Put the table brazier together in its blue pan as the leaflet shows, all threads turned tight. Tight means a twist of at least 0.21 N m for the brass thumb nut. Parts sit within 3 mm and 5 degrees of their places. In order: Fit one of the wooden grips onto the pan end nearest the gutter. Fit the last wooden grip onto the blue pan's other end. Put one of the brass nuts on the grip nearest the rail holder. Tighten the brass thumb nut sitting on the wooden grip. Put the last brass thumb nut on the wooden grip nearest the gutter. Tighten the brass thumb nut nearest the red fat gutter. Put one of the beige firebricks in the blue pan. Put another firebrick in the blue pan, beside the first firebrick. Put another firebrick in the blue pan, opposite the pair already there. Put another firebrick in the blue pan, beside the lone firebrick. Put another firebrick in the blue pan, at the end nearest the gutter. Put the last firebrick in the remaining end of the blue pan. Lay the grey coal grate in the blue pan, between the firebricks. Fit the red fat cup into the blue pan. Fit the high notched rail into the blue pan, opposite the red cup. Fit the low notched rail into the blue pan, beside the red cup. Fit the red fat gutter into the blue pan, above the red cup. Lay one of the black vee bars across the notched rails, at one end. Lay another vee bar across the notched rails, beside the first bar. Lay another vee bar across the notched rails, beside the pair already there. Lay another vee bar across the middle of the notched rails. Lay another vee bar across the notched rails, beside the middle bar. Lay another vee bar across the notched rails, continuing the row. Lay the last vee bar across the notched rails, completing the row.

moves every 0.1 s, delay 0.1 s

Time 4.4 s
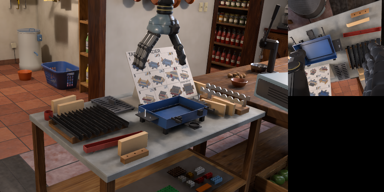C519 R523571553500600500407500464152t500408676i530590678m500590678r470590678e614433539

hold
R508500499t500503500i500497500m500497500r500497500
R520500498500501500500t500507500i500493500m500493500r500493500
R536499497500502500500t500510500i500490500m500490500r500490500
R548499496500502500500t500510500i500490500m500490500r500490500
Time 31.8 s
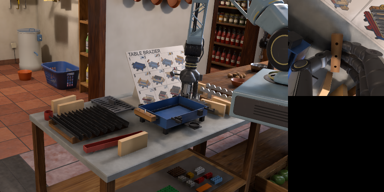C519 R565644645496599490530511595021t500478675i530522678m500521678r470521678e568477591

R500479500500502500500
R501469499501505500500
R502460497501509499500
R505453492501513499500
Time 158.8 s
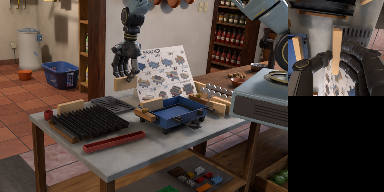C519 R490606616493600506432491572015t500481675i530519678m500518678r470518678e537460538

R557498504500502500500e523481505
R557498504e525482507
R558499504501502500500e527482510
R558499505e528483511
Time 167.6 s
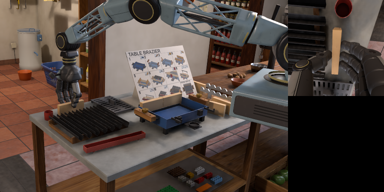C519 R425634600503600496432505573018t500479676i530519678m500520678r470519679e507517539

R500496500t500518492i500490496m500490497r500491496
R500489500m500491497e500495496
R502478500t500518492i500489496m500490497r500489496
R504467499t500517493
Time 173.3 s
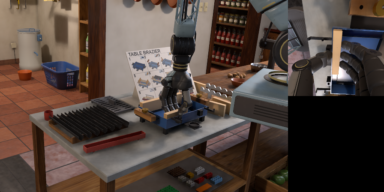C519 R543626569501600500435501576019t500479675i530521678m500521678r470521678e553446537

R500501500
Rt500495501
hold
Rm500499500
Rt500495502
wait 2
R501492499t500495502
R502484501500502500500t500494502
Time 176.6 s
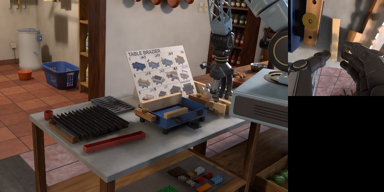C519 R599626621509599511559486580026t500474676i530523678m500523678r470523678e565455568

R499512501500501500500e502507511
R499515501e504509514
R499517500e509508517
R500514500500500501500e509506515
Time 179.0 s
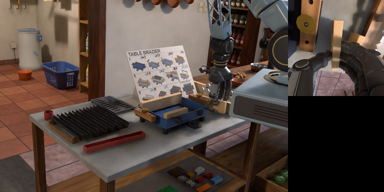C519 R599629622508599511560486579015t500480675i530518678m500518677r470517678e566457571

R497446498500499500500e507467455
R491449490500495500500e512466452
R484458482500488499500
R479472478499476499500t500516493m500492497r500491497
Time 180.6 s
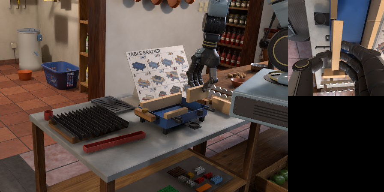C519 R571607594494600507435490576015t500480675i530518678m500518677r470517678e586432545

hold
hold
hold
hold
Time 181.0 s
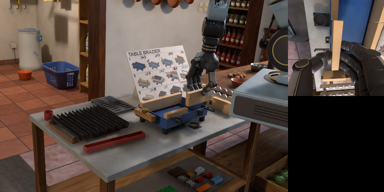C519 R571610594493600507435490576015t500480675i530518678m500518677r470517678e586434549

R499500501499500500500
R498502502499499501500
R498508501499499501500
R500514500
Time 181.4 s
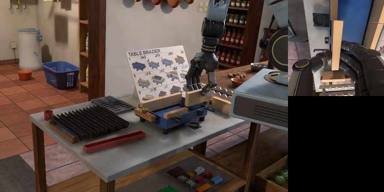C519 R571611594493600506435491575015t500480675i530518678m500518677r470517678e586434549

R500517499
R500518499
R502517498
R503515497
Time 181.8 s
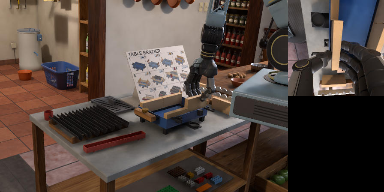C519 R571618594493600506435491575015t500480675i530518678m500518677r470517678e586438558

R502514497
R501513498
R500510499500500501500
R501507499501500502500
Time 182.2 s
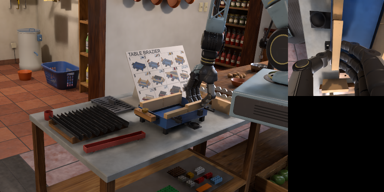C519 R571624593493600506435491575015t500480675i530518678m500518677r470517678e588442566

R501505499502500503500
R501504499502500503500
Rt500517493i500490496
R500503500501500501500
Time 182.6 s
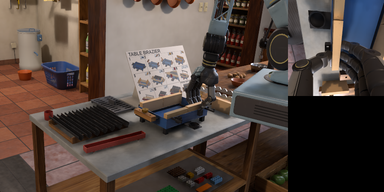C519 R572626593490599508435487575015t500480675i530518678m500518677r470517678e594444572

hold
Rt500518493i500489496m500491497r500490497
hold
R500504501
R500506501501500501500
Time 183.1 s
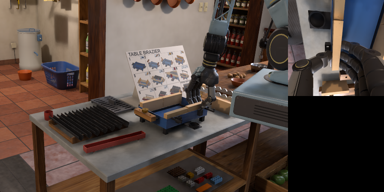C519 R572626593490599509435487575015t500480675i530518678m500518677r470518678e596444572

R500507502502500501500
hold
R500507502t500519493i500490496r500489496
Rm500490497
hold
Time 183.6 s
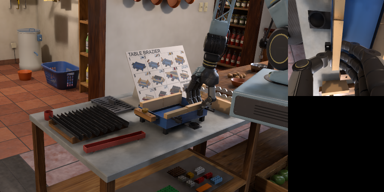C519 R572626593490599509435486575014t500480675i530518678m500518677r470518678e597444573

R500506502t500519492
R501503500
R502500499500501500500t500514494i500492497m500492497r500491497
Rt500505498i500497499m500497499r500497499
Rt500499500i500501500m500501500r500499500
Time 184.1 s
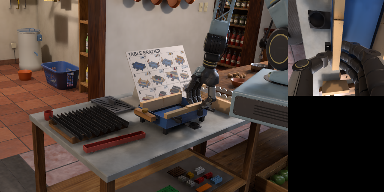C519 R572626593490599509436486575015t500481675i530518678m500518678r470518678e597444573

Rr500501500
R501500499t500499500i500501500
R500500499t500498500m500500499r500500499
Rt500496500i500502499m500502499r500501499
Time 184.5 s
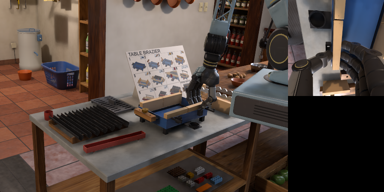C519 R572626593490599509436486576018t500480674i530521678m500521678r470521679e597444573

Rr500501499
Rt500496500m500502500
Rm500500501r500501500
hold
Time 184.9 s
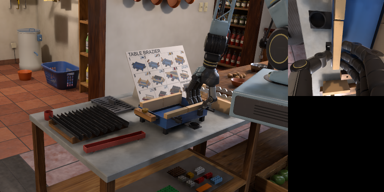C519 R572626592490599509436486576022t500477674i530522677m500522677r470522678e597444573

Rt500498501
Rr500499500
R500500500
hold
Rt500499501
R500495500
R501487500i500500501
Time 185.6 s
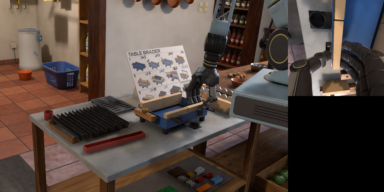C519 R572626592490599509436486576023t500476675i530523677m500522678r470522678e597444573

R501482503500502500500t500501500
R502482508499506499500t500502500r500501500
R501483513498508498500t500501500m500501500
R502484520498510498500t500497500i500503500m500503500r500504500
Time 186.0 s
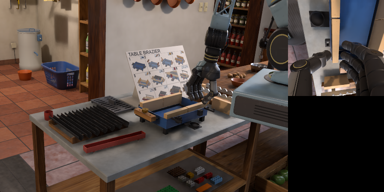C519 R573619594490599509440487579023t500476675i530523678m500522678r470522678e595439564

R505487534498513498500m500504500
R507491550497517497500t500496501
R508496558497518497500
R507499557497518497500i500501500
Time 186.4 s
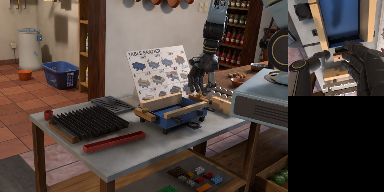C519 R575614609494600506456492589030t500473676i530525678m500526678r470526678e585439558

R508500555497519498500t500499500
R508501554496520498500
R507501552496520498500
R507501550496520498500
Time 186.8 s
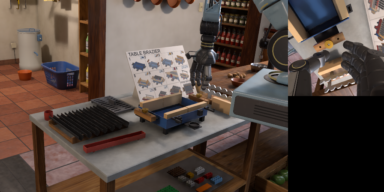C519 R579614631498600501481499598031t500472676i530526678m500526678r470526678e575447565

R508500549497520499500
R508501549497520500500
R508501550496519500500
R508501550496519500500
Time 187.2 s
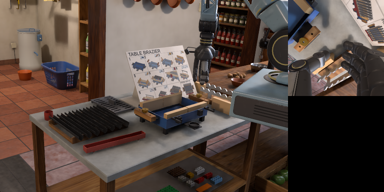C519 R582614651499600496509504599031t500472676i530526678m500526678r470526678e569459575

R508501550496520501500
R508501550497520501500
R508500551497520501500
R508501553497519502500
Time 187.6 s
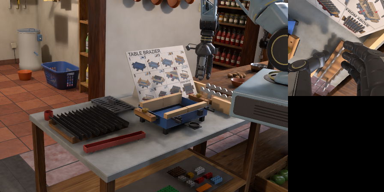C519 R586614671496599490536511593031t500472676i530526678m500526678r470526678e569472588

R509502556497518502500
R510504557498517502500
R508508555498517503500e520545535
R507513547498518503500
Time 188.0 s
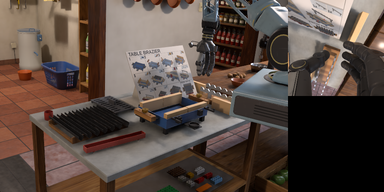C519 R590615694492599487558516580031t500472676i530526678m500526678r470526678e575488602

R506522531498517503500
R503528515499514503500
R501527504500509502500
R500521501
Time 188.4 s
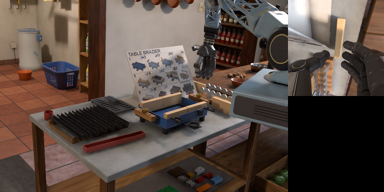C519 R592624705485598485573521565031t500472676i530526678m500526678r470526678e582504613

R500511500
hold
hold
hold
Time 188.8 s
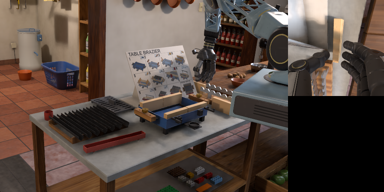C519 R592628705485598486574521564031t500472676i530526678m500526678r470526678e583507614

R498502500
R497505500500500501500
R496509499
R497512500
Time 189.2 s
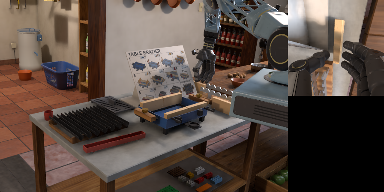C519 R591629705484598486574521564031t500472676i530526678m500526678r470526678e582507614

R498515500
R499517500t500502500i500498500m500498500r500498500
R500514500t500505500i500494500m500494500r500495500
R500510500t500509500i500491500m500491500r500492500
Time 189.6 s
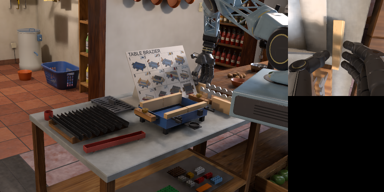C519 R591635705484598486574521564030t500472676i530525678m500525678r470525678e583511615

Rt500505500i500494500m500494500r500495500
R500502499t500505500i500494500m500494500r500495500
R500500499t500503499i500497499m500497499r500498499
Rt500512495i500493497m500494497r500494498
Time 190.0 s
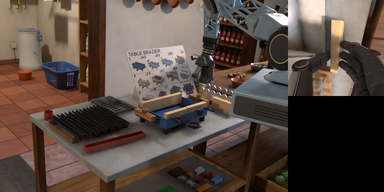C519 R591637705484598486574521564019t500477676i530519679m500519679r470519678e583512616

Rt500520492i500490496m500490496r500491497
R500496500r500491497
R500489500t500519492i500489496m500489496r500490497
R500478500r500490496e497489496
